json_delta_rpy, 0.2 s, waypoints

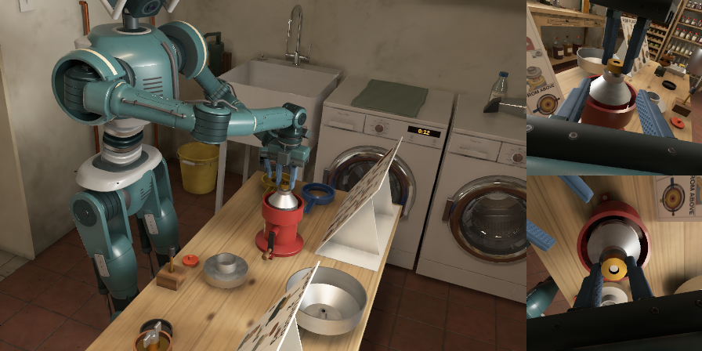R 466 94 211, -1 0 -100, 100 -6 -1, 31. L 427 168 200, 47 -88 -10, -88 -47 0, 60. Base. Camera 840 -1184 914, -29 84 -46, 93 36 7

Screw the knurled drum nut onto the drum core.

{"right": {"position": {"x": 0.1, "y": 0.2, "z": -3.0}, "rotation": {"roll": 0.0, "pitch": 0.0, "yaw": -27.5}, "grip": 0.18}, "left": {"position": {"x": 0.4, "y": 0.3, "z": -0.2}}, "base": {"forward": -0.1, "left": 0.0, "turn_left": 0.0}}
